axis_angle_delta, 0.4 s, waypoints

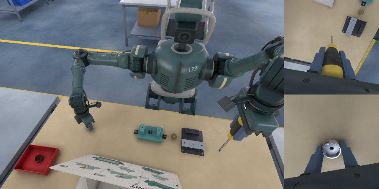R 343 -440 14, 1 0 -100, 59 80 1, 37. L 479 159 380, -1 0 -100, -100 -5 1, 29. Base. Camera 758 -59 790, -66 -13 -74, -18 98 -1

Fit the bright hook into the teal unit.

right position: 0.0 0.4 4.0; rotation: 0.01 -0.01 1.00 1.7; gripper: 2.7
left position: 0.0 0.0 0.0; gripper: 0.0
